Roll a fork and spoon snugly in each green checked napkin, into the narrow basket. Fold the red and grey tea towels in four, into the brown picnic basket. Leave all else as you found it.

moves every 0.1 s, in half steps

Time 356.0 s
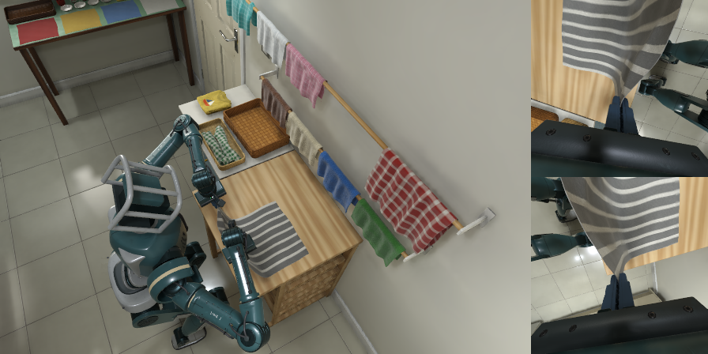C554 R492824387517598509587481546002e501795314 L462825445516598509414519453002e429778511

hold
hold
R506500502499500502500 L505500504499500502500
R515500506498500506500 L511500506499500504500
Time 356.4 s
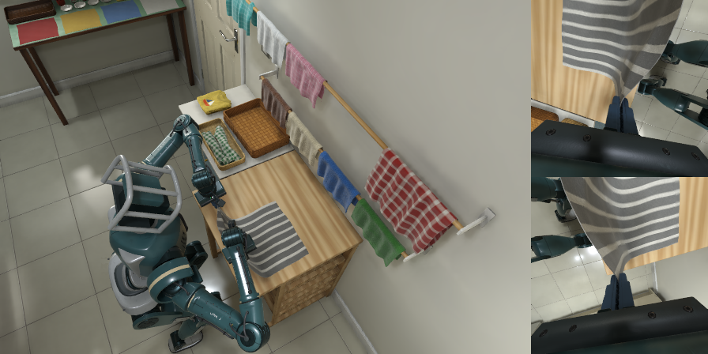C554 R492824386517598509587481546002e501795314 L462825445516598509414519453002e429778511

R526500510496500505500 L519498511496500505500
R534500513496500505500 L526498516496500505500
R541498515496500505500 L533498521496500505500
R544498519498500506500 L535498522498502506500
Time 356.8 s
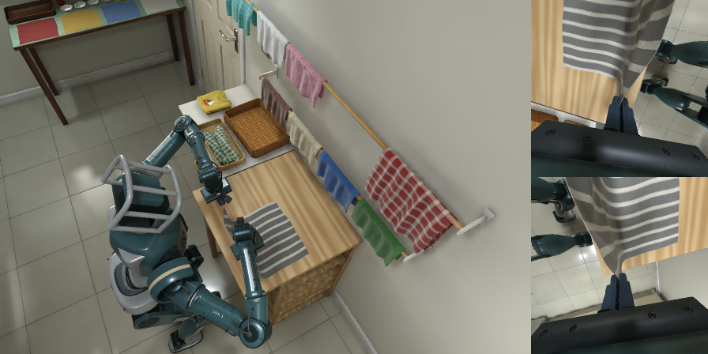C554 R499823389512599506587486547002e503796317 L468825448512599506413514453002e429781512

R544500519498500506500 L537498520498502506500
R542502518496500505500 L535500520499500504500
R538504518497500503500e508492518 L533504519498500506500
R532510518497500503500e504484512 L530510518496500505500
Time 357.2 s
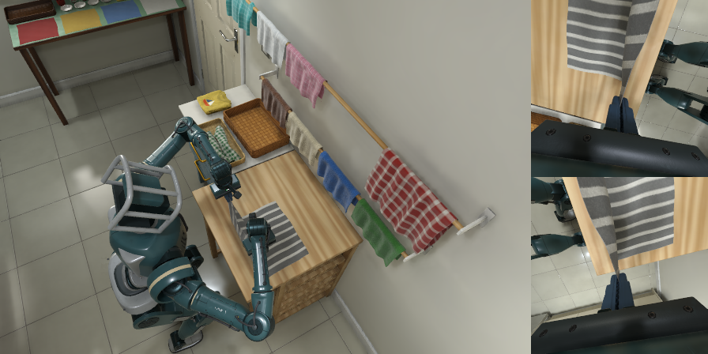C554 R508824393508600504588491547002e506796321 L475825453508600505412510453002e430783512

R530516516498500506500e505492515 L530516516496500505500
R530522516497500507500e509506516 L530522516498500506500
R530530516498500506500e509508521 L532528516498500506500
R530532516496500505500 L532532518496500505500
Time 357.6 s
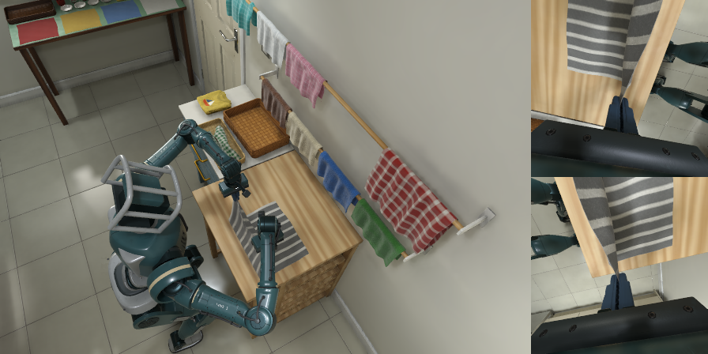C554 R514828397504600502588496547002e507796325 L482829456504600502412505453002e432787512

R530534516496500505500 L532534518495500507500
R530534516498500506500 L532532516498500506500
R530534516498500506500 L532532516499500504500
R532532516 L532532516499500504500
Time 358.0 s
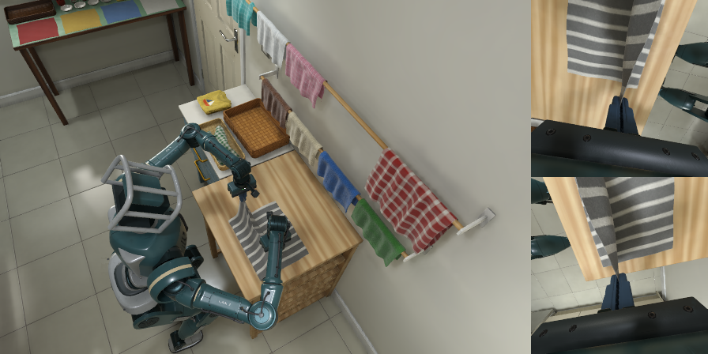C554 R521835400499600500588501547002e509799329 L488836459500600500412500453002e435791511

R533536519497500503500 L533536519
R532538516 L533536519499500504500
R532538516499500504500 L532538518
R532538516 L532538516497500503500e512512490
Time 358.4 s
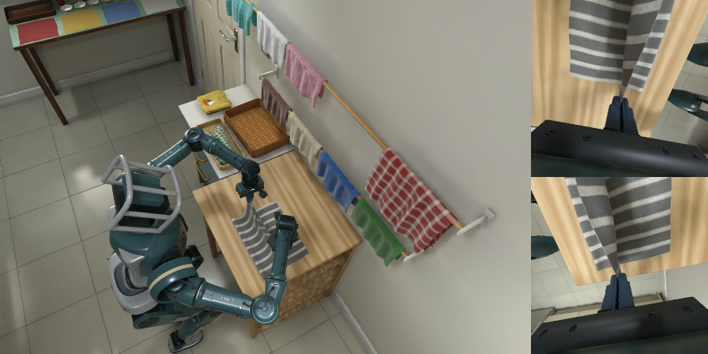C554 R528843404497600498588504547002e511802334 L495844463497600499412497453002e437796509

R530540518499500502500 L532538516e512514490
R530538516497500501500 L530536518499500502500
R529536515497500503500 L529536515499500502500
R527534514499500504500 L527534514499500504500
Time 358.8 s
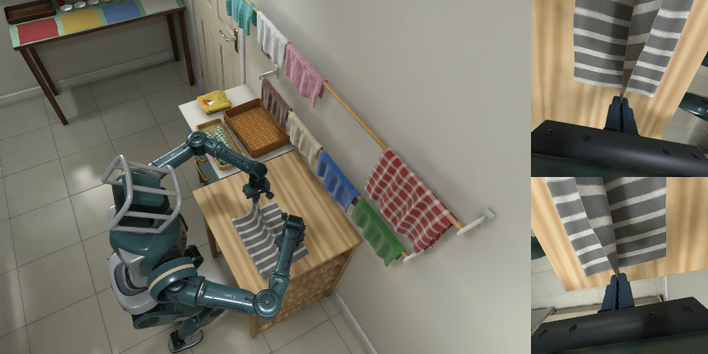C554 R535851407495600497588506547002e513805340 L502852467495600497412494453002e440800507

R523530513 L525530514
R522528510499500502500 L523528513499500502500
R522528510 L521526512
R521528512499500502500 L519526511499500502500
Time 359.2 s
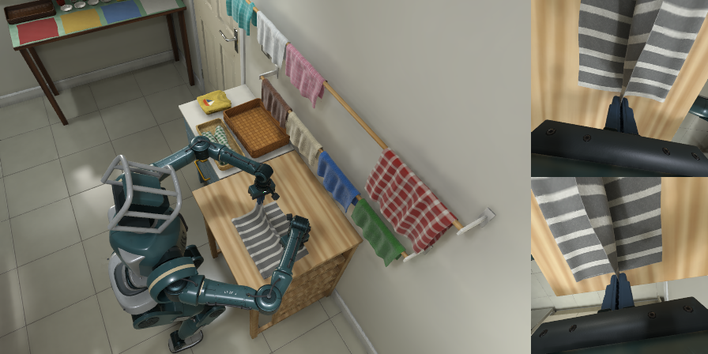C554 R540857410493600496588508547002e514807344 L507858469493600496412492453002e443803504

R519526511 L519526511
R518524509 L520524510499500502500
R518522509499500502500 L518522509
R516522508 L518522509
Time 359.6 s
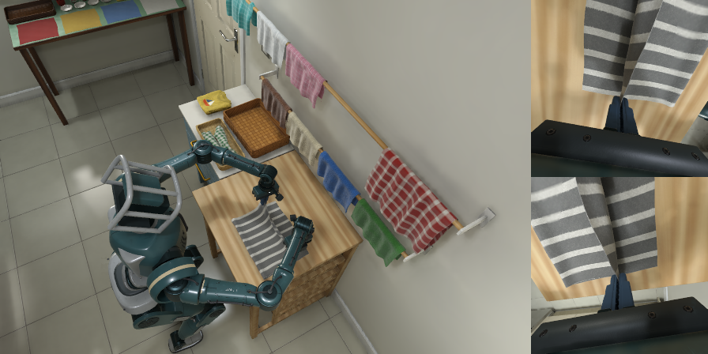C554 R544862412492600496588509547002e514810348 L511864472492600496412491453002e445806501

R515522510497500501500 L516522508499500502500
R514522507 L514522509
R514522507 L514522507
R515524506e501500515 L515524510
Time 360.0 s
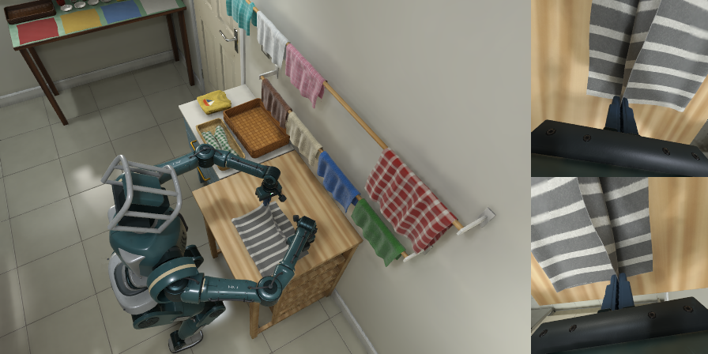C554 R547866414491599495588510547002e514812353 L514868473491599496412490453002e447809497

R514522507e500504517 L514522507
R514518507e500508517 L512520507
R511516506e500506513 L511516506
R507512505 L507512503
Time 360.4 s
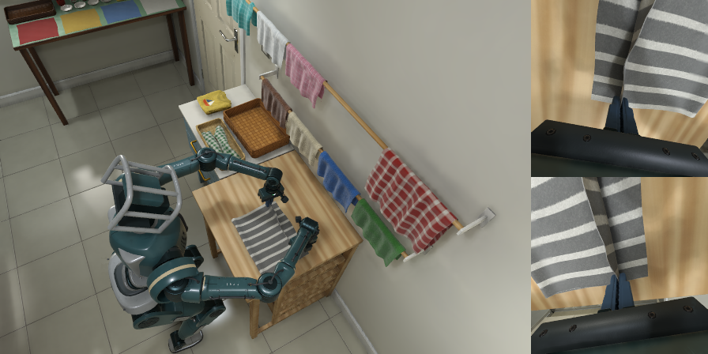C554 R550871416491599495588510547002e514813356 L517873475491599496412490453002e449811495

L504504501
hold
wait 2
L500500500
hold
